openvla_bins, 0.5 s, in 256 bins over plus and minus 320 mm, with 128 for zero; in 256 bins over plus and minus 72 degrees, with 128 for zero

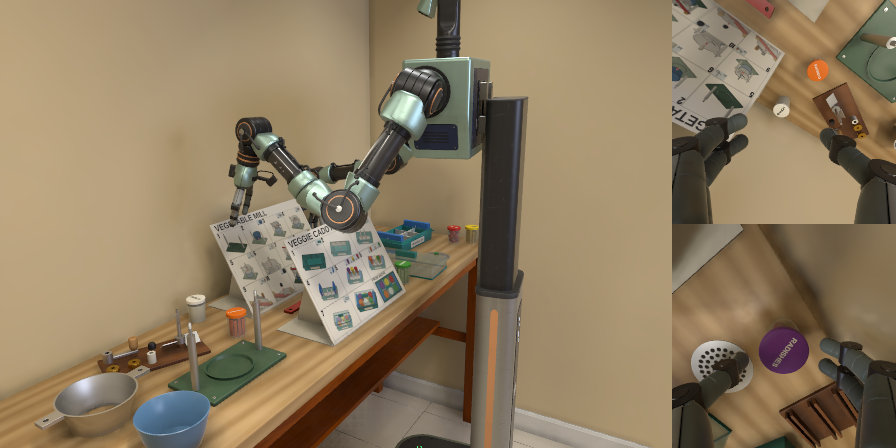R -67 47 2056, 3 96 27, -43 -24 87, 70, tips 0 -44 146, 12 43 147, -12 43 147. L -264 -25 1420, -25 89 38, -5 38 -92, 71, tips 0 44 145, 12 -44 147, -12 -44 147. Base. Camera 1520, -3 -97 -26

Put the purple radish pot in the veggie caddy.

128 135 129 128 128 128 133 128 127 128 128 128 128 128 129 128 128 128 128 128 128 128 145 128 128 128 128 128 128 128 128 128 128 128 128
